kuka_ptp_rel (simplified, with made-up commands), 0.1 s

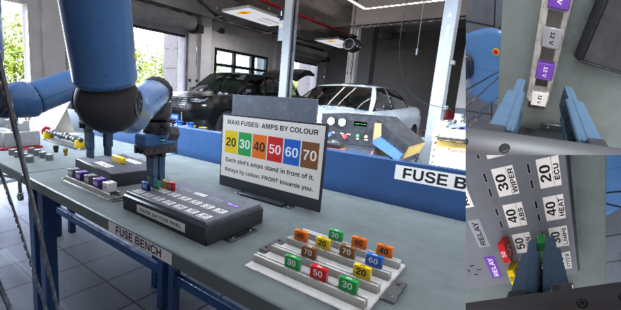R joints -42 10 90 0 -100 -50, 393 64 946, 0 0 -100, -100 -3 0, 8. L joints 17 -8 117 0 -109 -106, 365 306 984, 0 0 -100, 100 3 0, 44. Torso joints 840. Base. Camera -115 -655 1176, 73 66 -18, 68 -73 5

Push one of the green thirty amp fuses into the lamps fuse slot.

R: PTP_REL {A1 -0.01, A2 0.04, A3 -0.78, A4 0.00, A5 0.71, A6 0.01}
R: GRIP(0.0)
L: PTP_REL {A1 0.04, A2 0.05, A3 -0.08, A4 0.01, A5 0.01, A6 -0.04}
